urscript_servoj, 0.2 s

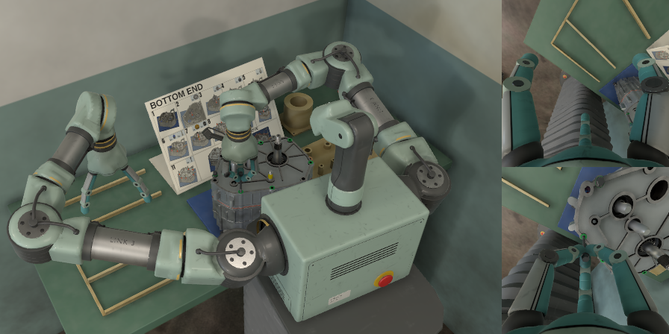R joints 105 5 -93 106 -111 105 -32, 390 53 243, 4 -4 -100, 15 -99 5, 1, tips 0 -9 145, 7 4 146, -7 4 146. L joints 117 67 -97 111 -120 128 -11, 409 370 312, 0 0 -100, 98 -19 0, 142, tips 0 82 146, 71 -41 147, -71 -41 147. Torso joints 352. Base. Camera -555 472 1295, 64 -30 -70, -42 -91 0
servoj([1.8334, 0.0835, -1.6268, 1.8437, -1.9387, 1.8368, -0.5638]) # right
rq_move(253) # right
set_thumb([0.000, -0.009, 0.145]) # right
set_index([0.007, 0.004, 0.146]) # right
set_middle([-0.007, 0.004, 0.146]) # right
servoj([2.0362, 1.1672, -1.6885, 1.9455, -2.0868, 2.2354, -0.1932]) # left
rq_move(0) # left
set_thumb([0.000, 0.082, 0.146]) # left
set_index([0.071, -0.041, 0.147]) # left
set_middle([-0.071, -0.041, 0.147]) # left
set_torso([0.352])
set_base([0.000, 0.000, 0.0000])

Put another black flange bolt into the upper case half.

servoj([1.8287, 0.0837, -1.6300, 1.8454, -1.9428, 1.8332, -0.5610]) # right
rq_move(255) # right
set_thumb([0.000, -0.003, 0.142]) # right
set_index([-0.002, -0.002, 0.141]) # right
set_middle([0.002, -0.001, 0.140]) # right
set_thumb([0.000, 0.082, 0.147]) # left
set_base([0.000, 0.000, -0.0004])
